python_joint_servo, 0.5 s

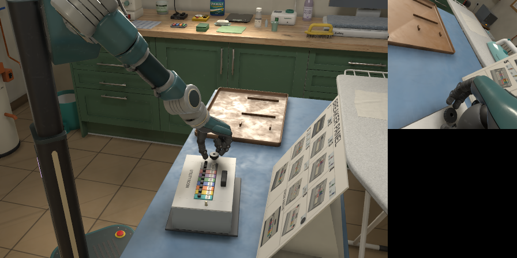R joints 38 117 -89 121 -125 3 -147, 282 -455 100, 0 0 -100, 100 7 0, 33, tips 15 23 124, 23 71 125, 6 71 125, -10 40 66, -22 39 60. Torso joints 797. Base. Camera -200 -1265 695, 41 78 -48, 88 -47 -1
arm.servo_j([0.667, 2.041, -1.549, 2.115, -2.184, 0.055, -2.571])
arm.gripper.move(0.033)
arm.move_thumb(0.015, 0.023, 0.124)
arm.move_index(0.023, 0.071, 0.125)
arm.move_middle(0.006, 0.071, 0.125)
arm.move_ring(-0.010, 0.040, 0.066)
arm.move_little(-0.022, 0.039, 0.060)
torso.move(0.797)
base.move(0.000, 0.000, 0.000)

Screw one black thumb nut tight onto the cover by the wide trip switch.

arm.servo_j([0.703, 2.039, -1.581, 2.107, -2.188, 0.063, -2.567])
arm.gripper.move(0.006)
arm.move_thumb(0.015, 0.032, 0.122)
arm.move_index(0.023, 0.065, 0.124)
arm.move_middle(0.006, 0.065, 0.124)
arm.move_little(-0.021, 0.039, 0.059)
